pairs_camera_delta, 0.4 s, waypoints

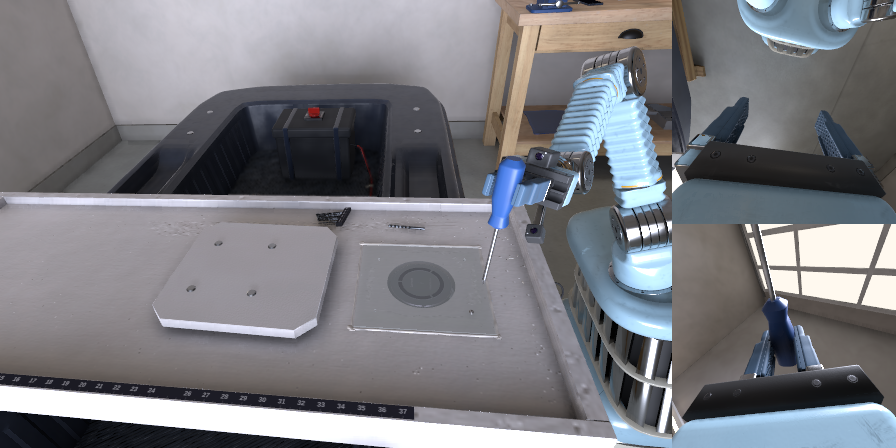R 218 -45 550, -70 18 -69, 70 38 -61, 29. L 819 -76 585, 7 80 59, 99 2 -14, 94. Camera 1298, -7 -81 -59

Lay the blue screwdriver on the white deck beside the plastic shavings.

R: position x=+6 y=+7 z=+20 rotation rx=+17.4 ry=+6.9 rz=-15.6 grip=-29 | L: position x=+0 y=+0 z=+0 rotation rx=-0.1 ry=+0.0 rz=+0.1
